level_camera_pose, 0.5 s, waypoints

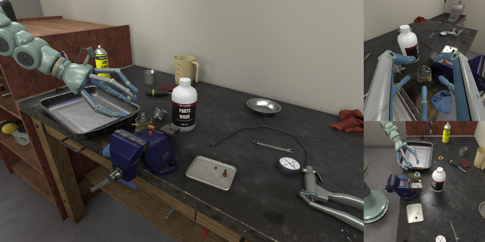R -164 314 630, 83 55 7, -40 68 -61, 84, tips 0 -48 191, 45 -15 192, 28 39 192, -28 39 191, -46 -15 192. Camera 456, 1 51 86, 100 -3 0
R459579408583555507460568439084t500500500i500500500m500500500r500500500l500500500

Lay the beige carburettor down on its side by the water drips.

R464591408583555508461567437084i499500500
